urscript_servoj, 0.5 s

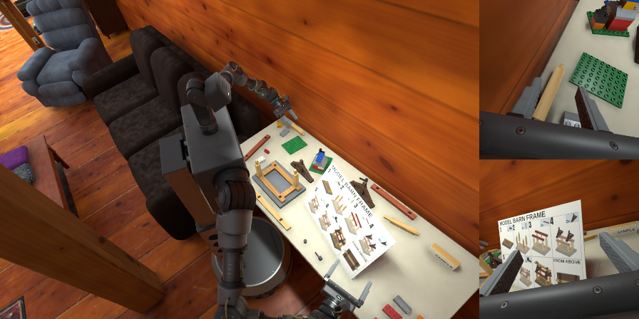R joints -35 43 39 97 -45 39 -140, 375 -510 1012, 81 58 -7, 57 -81 -12, 110. L joints 56 64 -107 69 -2 37 -125, 514 458 843, 41 -66 -63, -85 -53 1, 49. Torso joints 841. Base. Camera 109 -749 2105, 1 64 -77, 95 -24 -19
servoj([-0.6171, 0.7515, 0.6770, 1.6934, -0.7909, 0.6873, -2.4459]) # right
rq_move(0) # right
servoj([0.9762, 1.1136, -1.8596, 1.2054, -0.0299, 0.6516, -2.1884]) # left
rq_move(141) # left
set_torso([0.841])
set_base([0.000, 0.000, 0.0000])

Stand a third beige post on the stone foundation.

servoj([-0.6162, 0.7520, 0.6759, 1.6921, -0.7908, 0.6877, -2.4463]) # right
servoj([0.9552, 1.0697, -1.8568, 1.1401, -0.0196, 0.6613, -2.1867]) # left
set_base([0.000, 0.000, -0.0002])
